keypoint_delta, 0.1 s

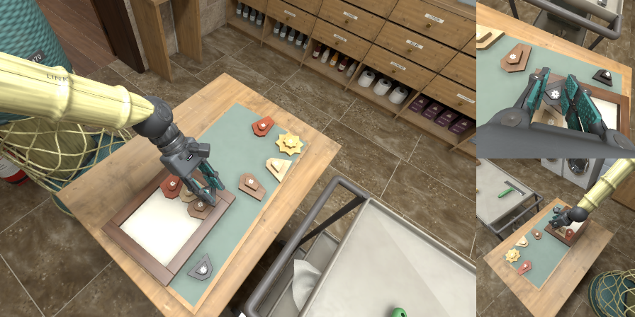R -31 571 251, 52 78 -34, -56 1 -83, 31. Camera 676, 6 85 52, 100 -7 0

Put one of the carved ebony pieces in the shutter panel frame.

R498500491482501467482500492
